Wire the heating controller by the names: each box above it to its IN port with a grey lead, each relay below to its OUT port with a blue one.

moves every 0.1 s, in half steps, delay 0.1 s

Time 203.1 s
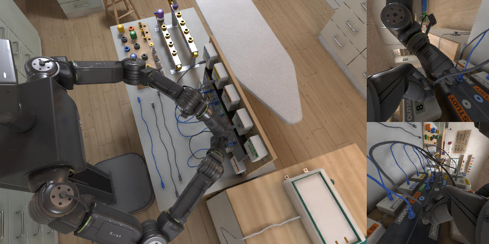C566 R544712315571566524468500595000t513531604i514548605m506536562r492533554l482533549e474693228 L541691322571567523469500595000t513469605i514453606m505463562r491466556l482467550e449679380

R512498507t500505499m500500497r500500498l501500498 L512498507t501489495r500500497
R518498507t500506498i501495498m500500497r500500498 L518498509t500488495i502513495m500500497l501500498
R524498509t499507498i500494498l500500498 L523500513t500492498i501508498m500500497r500500498l501500498
R526498509m500500498r500501498 L527502515t499493498r500500498l500500498
R529500511 L529504515m500500497r500500498
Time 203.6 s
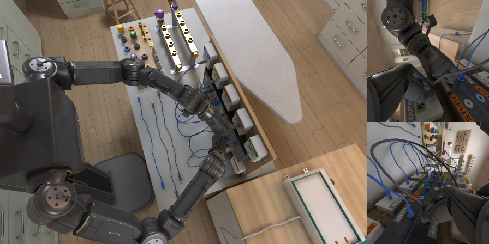C566 R545711315570567523468500595000t515532604i514547604m506537557r492533551l482533546e475693231 L543690322570567523469500595000t515469604i514456605m505463558r491466553l483467547e450678379

R527502511l500501499 L529506515
R524504507i501495499r499501500
R524506509 L525510515
hold
hold
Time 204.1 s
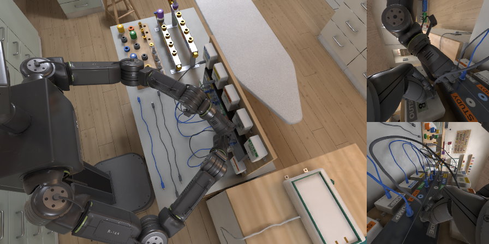C566 R546711316570567524468500595000t516531605i514547605m506537556r491535550l482534545e476692233 L544690322571567522469501595000t516469605i514456605m505463556r492466551l482467546e451676377

R524508507
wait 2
R512506503t497508497m500500501 L513510511t498491497m500500501r500499499l500499499
R502506500l500500501 L500510508i501507497
R494504498 L492508504l500499500
R488502497 L486506503m500500501
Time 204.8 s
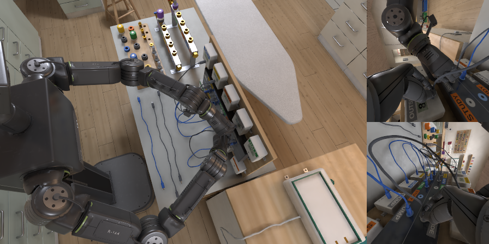C566 R546711316570567524468500595000t516531604i514547605m506537556r491535550l482534545e476692232 L544690322571567522469501595000t515469604i514456606m505463556r492465550l482467545e451677378

R488502499t499507498i500494498 L486504501t499492498
hold
Rt501509497i501492497
Rt502510497i501491497m500500499l501500499 Lt501490497i502511496m500500499
Rt503511496i502490496r500500499
